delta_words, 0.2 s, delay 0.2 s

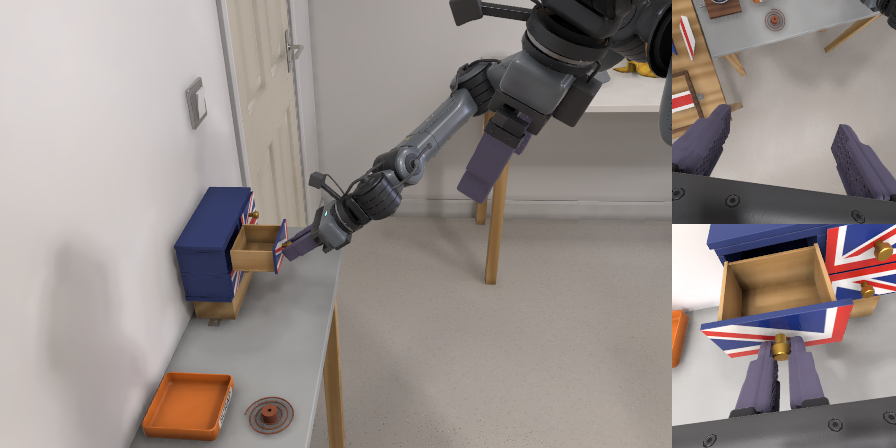R -119 669 1004, -81 58 9, 11 0 99, 15. L 145 274 554, -28 93 25, 54 -7 84, 94. Base. Camera 819, -3 52 85, 100 5 0

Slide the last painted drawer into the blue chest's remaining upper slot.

R left 19 away 3 tipaway 0 close 15 L right 0 B500500500
